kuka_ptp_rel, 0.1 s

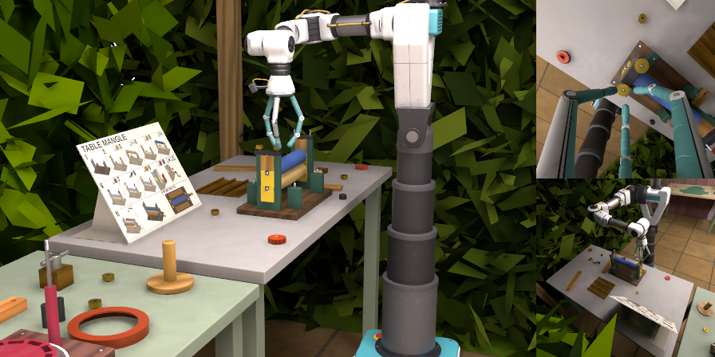R joints 87 21 -95 106 -94 85 -6, 386 41 220, -1 0 -100, 2 -100 0, 36, tips 0 -24 199, 21 12 199, -21 12 199. Torso joints 475. Base. Camera -251 2086 634, 31 -92 -24, -95 -31 -1

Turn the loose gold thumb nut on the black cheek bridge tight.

PTP_REL {A1 0.08, A2 1.39, A3 0.04, A4 0.46, A5 0.03, A6 -0.02, A7 -0.93}
GRIP(35.9)
